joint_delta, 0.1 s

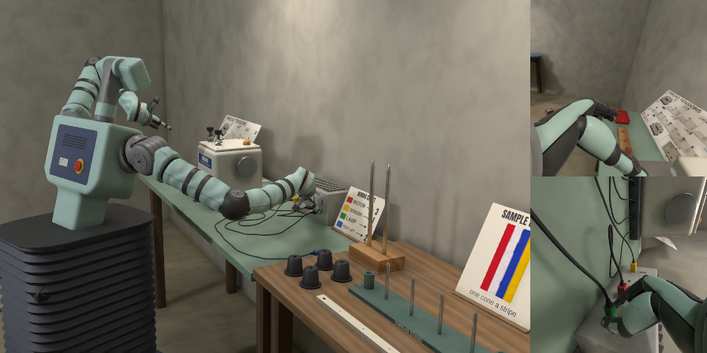R joints 28 65 1 81 103 -56 -73, 625 -490 36, 61 -29 -74, 43 90 0, 11, tips 17 23 104, 13 55 106, 5 37 53. L joints 152 61 -112 144 116 -129 -105, 484 172 279, 85 -14 -51, -16 -99 1, 81, tips 13 10 103, 18 -89 104, 3 -89 105. Torso joints 120. Base. Camera -902 -1588 613, 73 64 -24, 66 -75 0

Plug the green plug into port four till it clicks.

R494501502508498503504517t497489500i500512499m500500505 B500500500
